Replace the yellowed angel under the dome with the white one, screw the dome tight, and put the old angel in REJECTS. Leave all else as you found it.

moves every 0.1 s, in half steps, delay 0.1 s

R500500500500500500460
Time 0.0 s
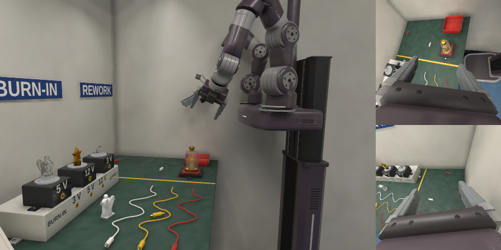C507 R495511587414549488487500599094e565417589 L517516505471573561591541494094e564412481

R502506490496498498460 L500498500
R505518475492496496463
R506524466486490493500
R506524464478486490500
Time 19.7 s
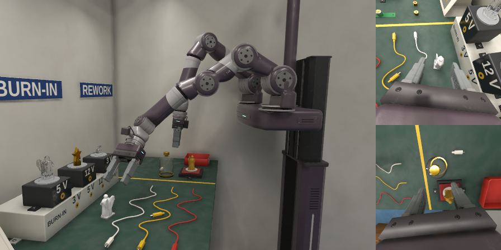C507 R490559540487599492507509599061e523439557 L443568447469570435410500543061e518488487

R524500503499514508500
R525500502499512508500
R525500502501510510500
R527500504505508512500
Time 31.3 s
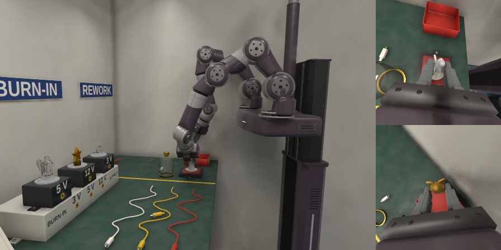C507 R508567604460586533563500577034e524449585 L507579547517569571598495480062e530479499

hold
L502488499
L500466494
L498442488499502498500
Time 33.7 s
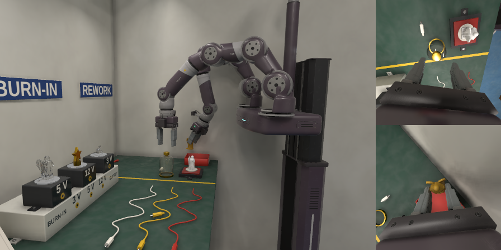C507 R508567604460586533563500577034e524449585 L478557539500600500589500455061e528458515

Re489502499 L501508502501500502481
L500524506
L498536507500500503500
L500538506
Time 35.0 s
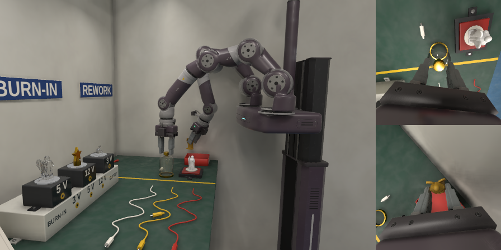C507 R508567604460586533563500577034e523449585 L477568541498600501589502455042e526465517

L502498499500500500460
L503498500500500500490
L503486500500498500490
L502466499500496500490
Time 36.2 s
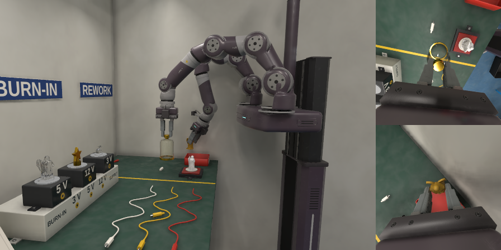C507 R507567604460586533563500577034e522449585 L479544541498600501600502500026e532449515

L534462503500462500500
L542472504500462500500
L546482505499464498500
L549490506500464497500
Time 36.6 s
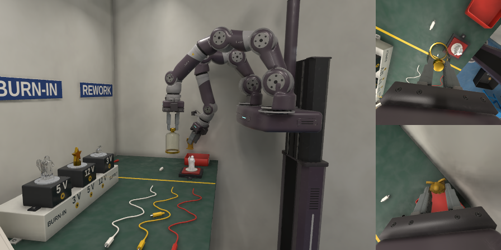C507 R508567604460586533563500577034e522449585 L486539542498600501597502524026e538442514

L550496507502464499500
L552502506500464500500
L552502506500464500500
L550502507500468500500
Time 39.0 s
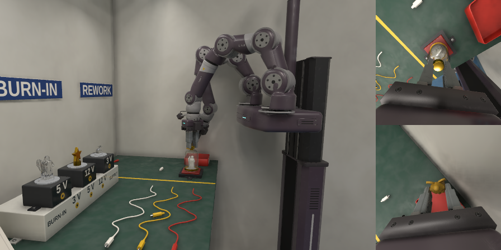C507 R508567604460586533563500577034e522449585 L506561546497600501589502545026e542449520

L502500499499590498500
L503500497499602498500
L503500497500604500500
L503500497497604500500
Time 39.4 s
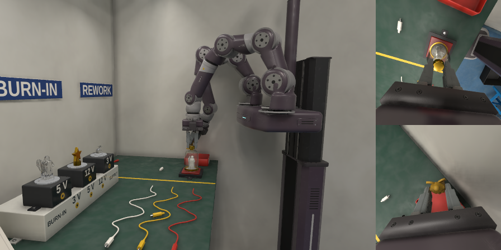C507 R507567604460586533563500577034e522449585 L506561546497600501596503472026e542448520

L503500497497604500500
L504500499499606498500
L504500499499604498500
L503500497497604500500
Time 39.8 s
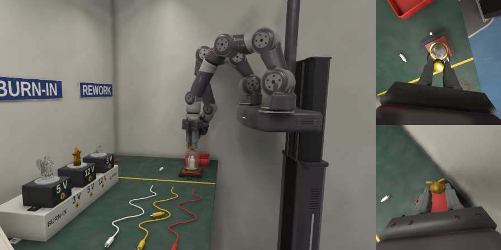C507 R507567604460586533563500577034e522449585 L506561546497600501548502413026e542448521

L503500497497604500500
Re498500501 L503498497496604498500e502506499
L503498497496604498500
L503500497497604500500
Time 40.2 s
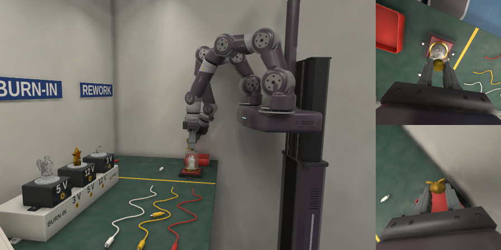C507 R508567604460586533563500577034e522449585 L507561547498600501483501402026e542449520

L503500497496604501500
L503498497496604501500
L500500497496606501500
L500500497498606501500
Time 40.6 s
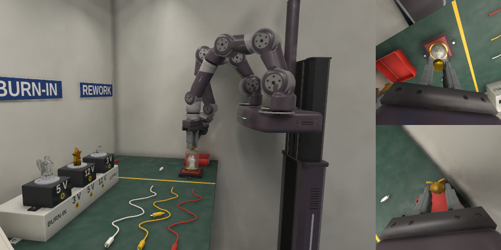C507 R508567604460586533563500577034e522449585 L507561546499600501413499451026e542448521

L500498497498604501500
L500498497498604501500
L502498499498604501500
L502498499498604501500
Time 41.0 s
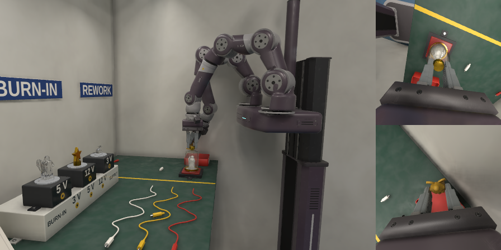C507 R508567604460586533563500577034e522449585 L507561546498600501401498516026e541448521

L502498499498604501500
L502498499498604501500
L502498499498604501500
L502498499500604500500
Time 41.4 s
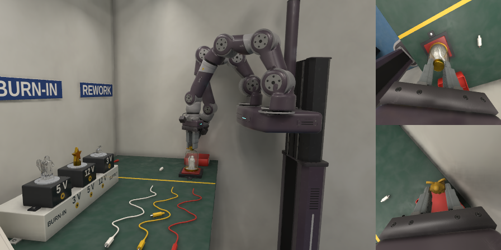C507 R508567604460586533563500577034e522449585 L507562546498600500441499581026e541448521

L500496497500604500500
L500496497500604500500
L502498499498600501500
L503498497498576501500
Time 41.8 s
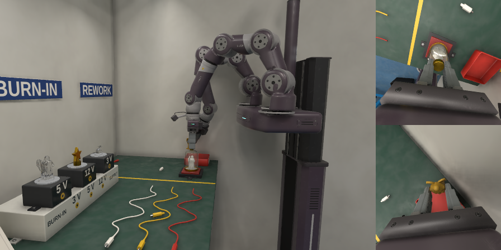C507 R507567604460586533563500577034e522449585 L506562546497600501514500599026e541448521

L503496497500550500500
L502496499500526500500
hold
hold
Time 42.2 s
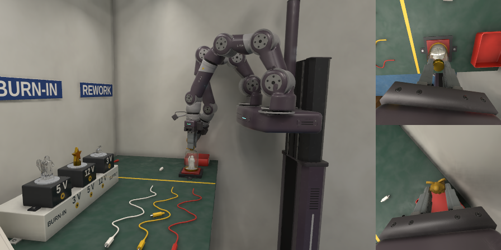C507 R508567604460586533563500577034e522449585 L506562546497600501537500593026e541448521

L502498499500500500514
hold
hold
L503498497
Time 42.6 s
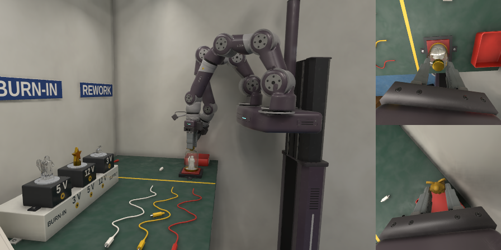C507 R508567604460586533563500577034e522449585 L506561546497600501537500593040e541448521

L503498497500496500500
L503498497500484500500
L502500499500464500500
L502500499500432500500
L502498499503406500500
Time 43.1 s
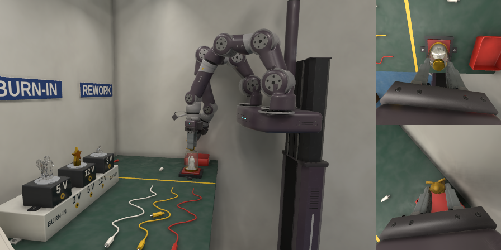C507 R508567604460586533563500577034e522449585 L507562546498600500510500600040e541448521

L502498499503394500500
L503498497501392502500
L502498499500392500500
L503498500502392499500
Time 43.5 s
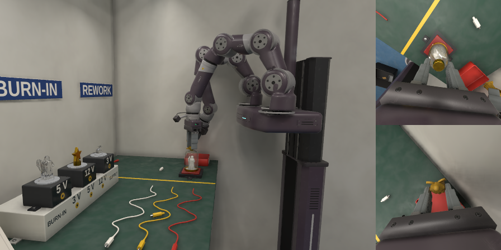C507 R508567604460586533563500577034e522449585 L507561546498600500436498576040e541448521

L502498499501392502500
L502498499501392502500
L502498499501392502500
L503498497503390500500
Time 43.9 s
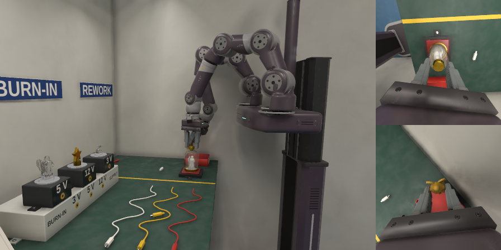C507 R508567604460586533563500577034e522449585 L506561546497600500401497516040e541447522

L503500497503390500500
L502500499502392499500
L502498499500392500500
L502498499501392502500
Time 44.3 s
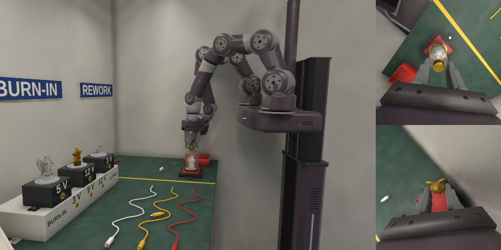C507 R508567604460586533563500577034e522449585 L506562546498600500427499432040e541447522

L503498500501392502500
L502498499503392500500
L502498499503392500500
L502498499501396502500
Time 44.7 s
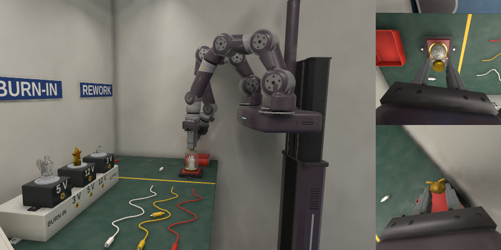C507 R508567604460586533563500577034e522449585 L506561546498600501489500401040e541447521

L502498499500420500500
L503498497500448500500
L503498497501474502500
hold
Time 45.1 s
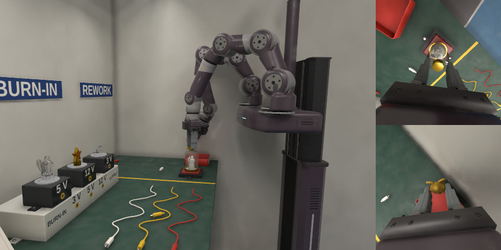C507 R507567604460586533563500577034e522449585 L507561546497600500541501409040e541447522

Le508514491
hold
hold
L502498499500500500460
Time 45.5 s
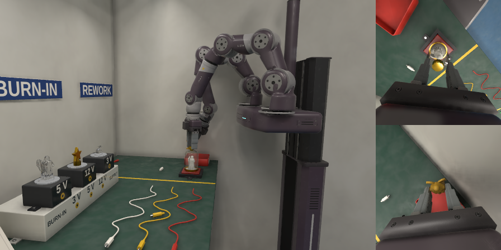C507 R508567604460586533563500577034e522449585 L507561546497600500541501409040e542448521

hold
hold
hold
L502500499500502500500
L502500499500516500500
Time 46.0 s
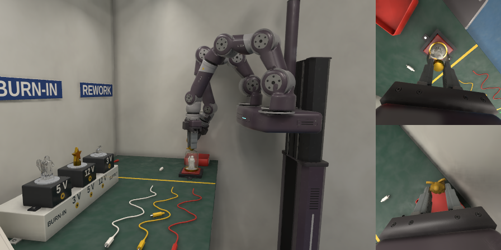C507 R508567604460586533563500577034e522449585 L507561546497600500541501409026e541448521

L502502499500536500500
L502502499500568500500
L502502499500594500500
L502502499499606498500
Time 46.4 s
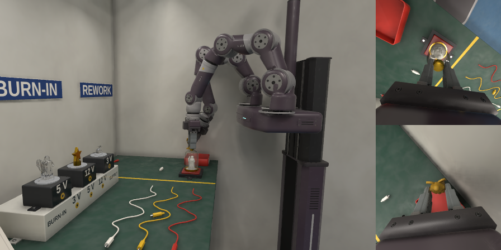C507 R508567604460586533563500577034e522449585 L507562546497600500495500400026e541448521

L502502499499610498500
L502500499499610498500
L502500499497610500500
L503500497497610500500
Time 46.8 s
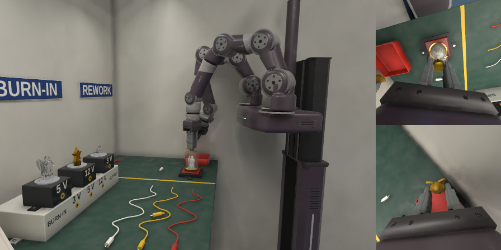C507 R507567604460586533563500577034e522449585 L506562546498600501424499435026e541448521

L503500497498608501500
L503500497498608501500
L502500499498610501500
L502500499497610500500
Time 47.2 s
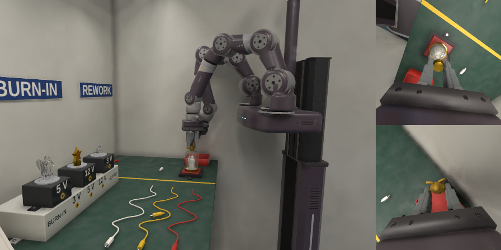C507 R508567604460586533563500577034e522449585 L507562546498600501401498511026e541447521

L502500499498608501500
L502500499498608501500
L502500499498608501500
L503500497498610501500
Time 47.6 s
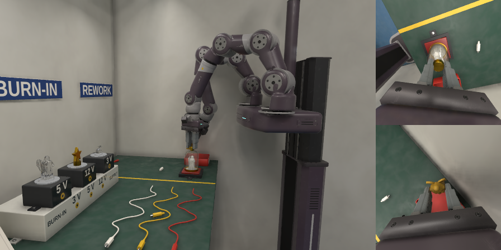C507 R508567604460586533563500577034e522449585 L506562546498600501432498573026e540447522

L503500497498610501500
L504500499497608500500
L503498497497604500500
L503500497499580498500
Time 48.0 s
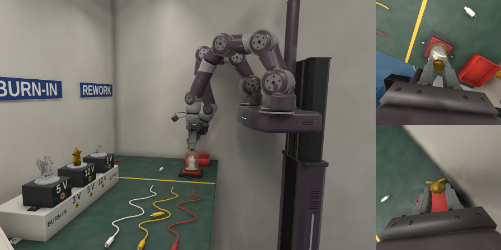C507 R508567604460586533563500577034e522449585 L506562547497600501505499600026e540447522

L503500497499552498500
L503498497498528501500
hold
L502500499500504500500
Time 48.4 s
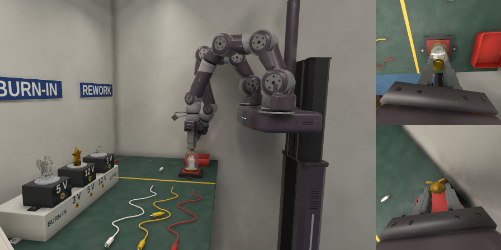C507 R508567604460586533563500577034e522449585 L507562546497600501537500593026e540447522

hold
hold
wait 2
L503498497500502500535
hold
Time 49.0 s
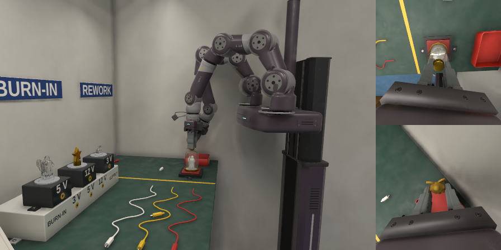C507 R508567604460586533563500577034e522449585 L507562546498600501538500593037e540447522

L502498499
hold
R509498489 L502488499
R522498476 L502470499
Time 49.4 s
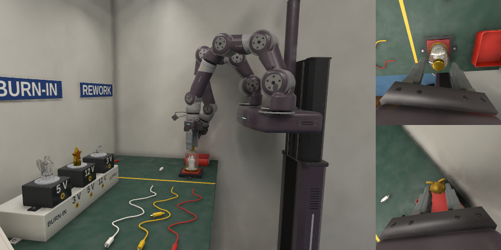C507 R508567604460586533564500577034e522449584 L507562546498600500538500592061e540447522

R536500459 L509450492
R549508446 L526436481
R544528453 L543442467
R526554475 L556458458
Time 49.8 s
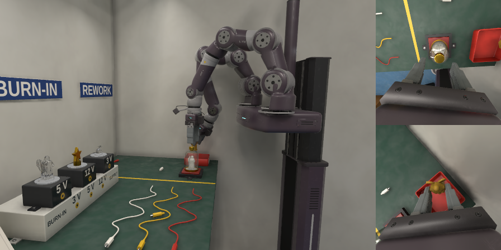C507 R516569595460585533564500577034e522454571 L510551544497600501538500592061e547437517

R509564492500500500500 L555474459
R502554499 L544484468
R503536500 L529492481
R503522500
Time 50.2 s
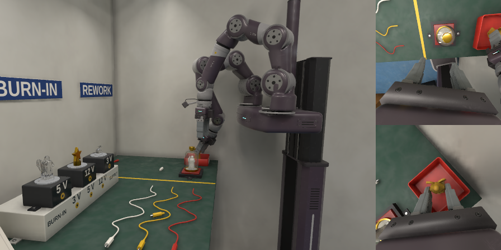C507 R517581593460585533564500577034e519468569 L520546536497600501538500592061e554431512

R502512499 L506498498
hold
hold
hold
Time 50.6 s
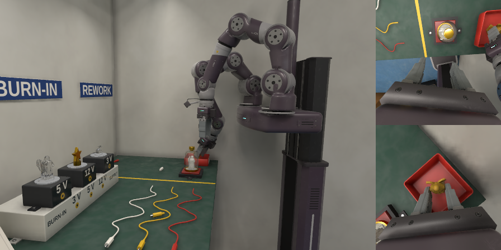C507 R517584593460585533564500577034e518469569 L521546536498600501538500592061e554431512

R503498500500500500527
hold
hold
hold
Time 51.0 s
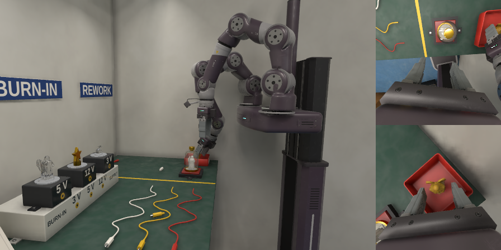C507 R518584593460585533564500577061e518469569 L521546536498600501538500592061e554431512

R502494499
R505476496
R508456494
R511432491
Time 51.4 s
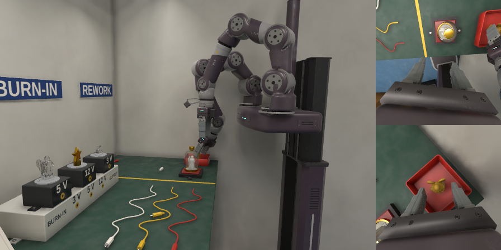C507 R518579593460585533564500577061e520464568 L521546536498600501538500592061e554431512

R511414491
R509406492
R506410495
R503430497
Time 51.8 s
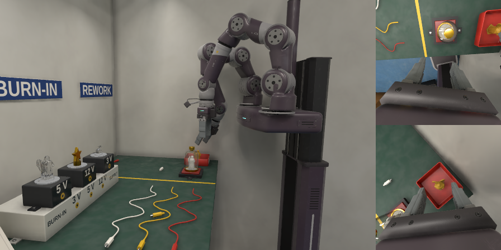C507 R520560591460585533563500577061e529443568 L521546536498600501538500592061e554431512

R501450502
R501474502
hold
R500498500
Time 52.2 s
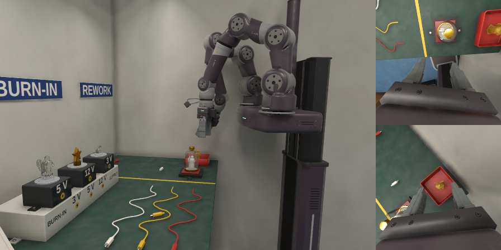C507 R520554591460585533564500577061e533436569 L521546536498600501538500592061e554431512

hold
hold
R502498499
hold
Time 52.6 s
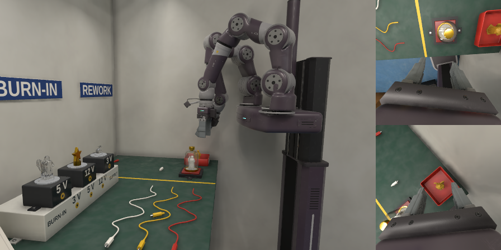C507 R520553591460585533564500577061e533436569 L521546536498600501538500592061e554431512

hold
hold
hold
hold
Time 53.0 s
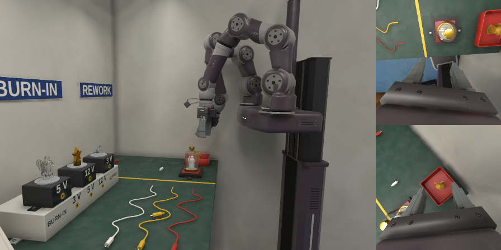C507 R520553591460585533564500577061e533436569 L521546536498600501538500592061e554431512

done
